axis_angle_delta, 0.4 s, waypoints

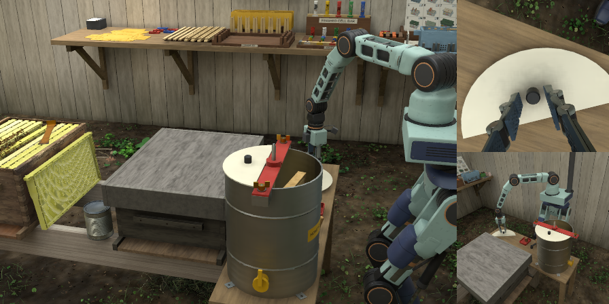R 411 -413 45, -1 1 -100, -57 82 1, 38. Base. Camera 232 1605 1000, 24 -88 -40, -97 -25 -2

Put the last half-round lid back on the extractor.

position: 0.0 0.0 -0.5; rotation: -0.69 -0.71 -0.12 0.2
